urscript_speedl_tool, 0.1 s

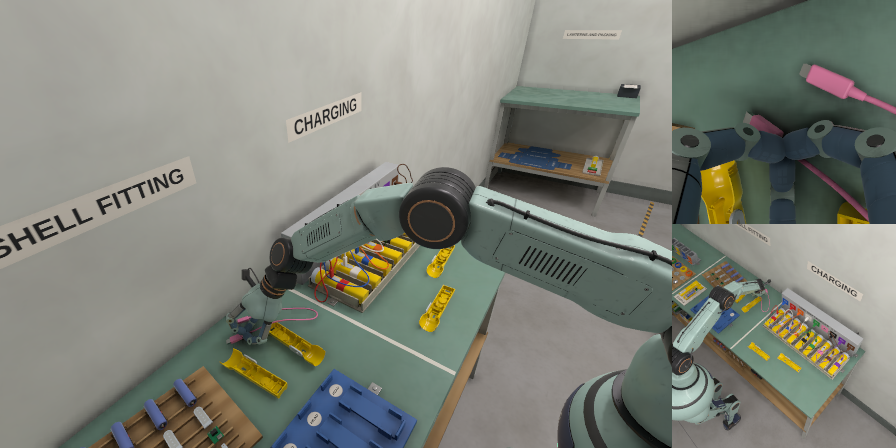R -248 669 575, -54 83 -12, 81 55 20, 0, tips 0 -7 131, 7 3 133, -8 3 133. Base. Camera 679, -2 53 85, 100 4 0

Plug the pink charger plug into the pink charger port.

speedl(in_tool([-0.021, -0.021, 0.027, -0.01, -0.14, -0.20]), a=5)
rq_move(255)
set_thumb([0.000, 0.000, 0.000])
set_index([0.000, 0.000, 0.000])
set_middle([0.000, 0.000, 0.000])
set_base([0.000, 0.000, 0.00])
